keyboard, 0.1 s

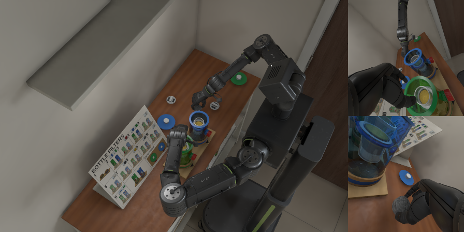R 137 1625 1068, 1 100 0, -98 1 -22, 24, tips 13 14 105, 13 63 105, 5 38 53, -8 35 48, -18 34 44. L 50 1457 787, 0 100 0, -17 0 -99, 23, tips 12 -15 104, 12 -64 105, 5 -36 62, -8 -34 55, -18 -33 50. Base. Camera 1704, 0 85 53, 100 0 0

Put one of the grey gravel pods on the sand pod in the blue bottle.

R> a2 r23 s3 x15 L> r4 s10 e4 z14 thumb 0 3 0 index 0 -2 0
